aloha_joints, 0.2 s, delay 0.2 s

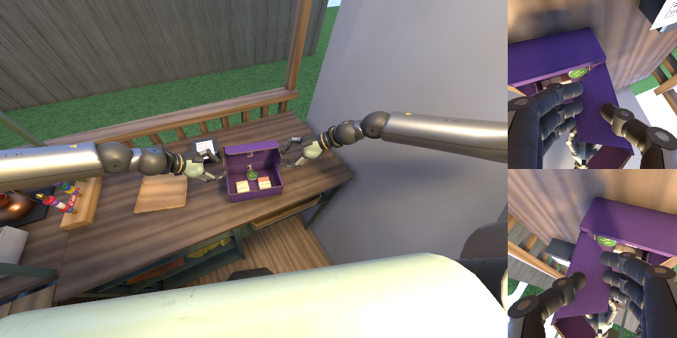R joints 97 66 -117 107 -25 20 -57, 557 -188 149, 25 72 -65, -91 -7 -42, 18, tips 0 -16 140, 23 18 144, 0 19 144, -23 28 146. L joints 99 55 -122 120 -16 -5 -39, 536 76 150, 36 -67 -65, 90 8 42, 20, tips 0 19 141, 23 -20 144, 0 -19 144, -23 -27 145. Torso joints 762. Base. Head -7 53. Camera 128 -10 658, 59 -7 -80, -12 -99 0
[1.726, 0.959, -2.138, 2.089, -0.273, -0.089, -0.684, 0.16, 0.000, 0.019, 0.141, 0.023, -0.020, 0.144, 0.000, -0.019, 0.144, -0.023, -0.027, 0.145, 1.686, 1.148, -2.043, 1.868, -0.435, 0.354, -1.003, 0.14, 0.000, -0.016, 0.140, 0.023, 0.018, 0.144, 0.000, 0.019, 0.144, -0.023, 0.028, 0.146, 0.762, 0.000, 0.000, 0.000, -0.125, 0.925]

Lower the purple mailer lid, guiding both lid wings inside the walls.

[1.841, 1.000, -2.139, 2.148, -0.446, -0.119, -0.604, 0.34, 0.000, 0.031, 0.145, 0.023, -0.030, 0.146, 0.000, -0.029, 0.147, -0.023, -0.029, 0.146, 1.781, 1.193, -2.035, 1.910, -0.588, 0.282, -0.999, 0.33, 0.000, -0.031, 0.145, 0.023, 0.030, 0.146, 0.000, 0.029, 0.147, -0.023, 0.029, 0.146, 0.761, 0.000, 0.000, 0.000, -0.127, 0.927]
